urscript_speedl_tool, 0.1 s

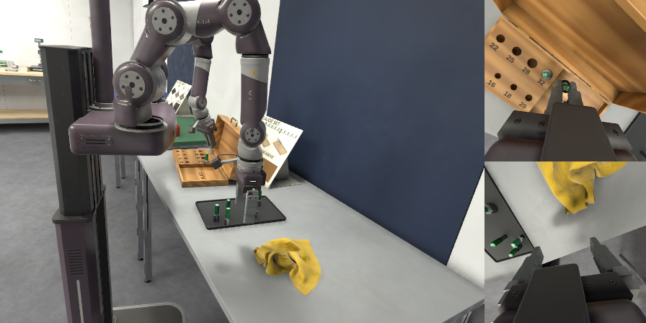R 44 410 754, -1 100 0, 23 0 -97, 94. L -109 419 1392, 29 91 30, 72 -1 -69, 15. Base. Camera 562, 3 34 94, 100 -9 0

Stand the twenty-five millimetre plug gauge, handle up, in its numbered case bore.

speedl(in_tool([0.000, 0.000, 0.000, 0.00, 0.00, 0.00]), a=5) # right
rq_move(0) # right
speedl(in_tool([0.116, -0.237, 0.054, 0.18, 0.00, -0.33]), a=5) # left
rq_move(255) # left
set_base([0.000, 0.000, 0.00])
